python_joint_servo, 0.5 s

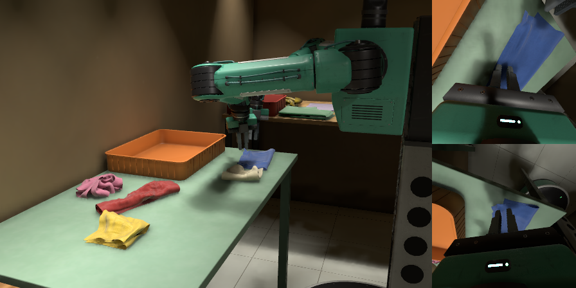R joints 94 58 -116 115 -92 60 -63, 501 -259 64, 1 18 -98, -87 -49 -10, 13. L joints 84 10 -103 98 82 -64 29, 496 -107 64, 0 -23 -97, -87 -49 11, 13. Torso joints 638. Base. Camera 19 1396 489, 35 -90 -26, -93 -36 -1
right.servo_j([1.649, 1.007, -2.026, 2.014, -1.611, 1.044, -1.106])
right.gripper.move(0.013)
left.servo_j([1.474, 0.177, -1.798, 1.703, 1.436, -1.111, 0.507])
left.gripper.move(0.013)
torso.move(0.638)
base.move(0.000, 0.000, 0.000)

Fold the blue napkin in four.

right.servo_j([1.676, 0.979, -2.035, 2.021, -1.630, 1.092, -1.379])
right.gripper.move(0.023)
left.servo_j([1.502, 0.199, -1.806, 1.747, 1.451, -1.180, 0.842])
left.gripper.move(0.023)
